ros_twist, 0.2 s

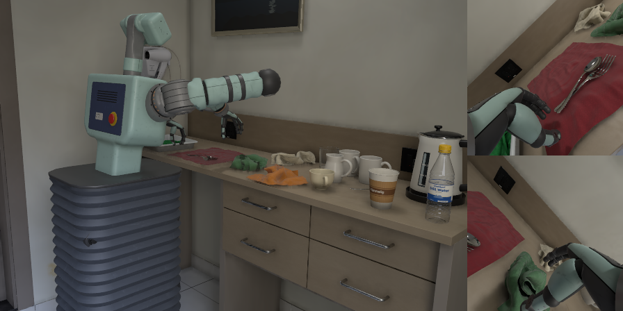R 460 -80 983, 16 1 -99, 99 -1 16, 72, tips 13 -3 105, 18 81 106, 3 82 105. L 435 250 905, 0 -9 -100, -100 1 0, 30, tips 12 -18 104, 18 -61 105, 3 -60 106. Base. Camera -797 -1386 1259, 68 70 -20, 72 -70 2

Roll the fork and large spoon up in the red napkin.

right_twist: {linear: {x: -0.033, y: 0.100, z: -0.077}, angular: {x: 0.06, y: 0.17, z: 0.00}}
right_gripper: {position: 0.053}
right_thumb: {thumb_x: 0.001, thumb_y: 0.038, thumb_z: 0.000}
right_index: {index_x: 0.000, index_y: -0.035, index_z: 0.000}
right_middle: {middle_x: 0.000, middle_y: -0.035, middle_z: 0.000}
left_twist: {linear: {x: -0.010, y: 0.016, z: -0.026}, angular: {x: 0.00, y: 0.00, z: 0.00}}
left_gripper: {position: 0.027}
left_thumb: {thumb_x: 0.003, thumb_y: -0.013, thumb_z: -0.002}
left_index: {index_x: -0.003, index_y: 0.007, index_z: -0.002}
left_middle: {middle_x: 0.000, middle_y: 0.006, middle_z: -0.003}
cmd_vel: {linear: {x: 0.000, y: 0.000}, angular: {z: 0.00}}
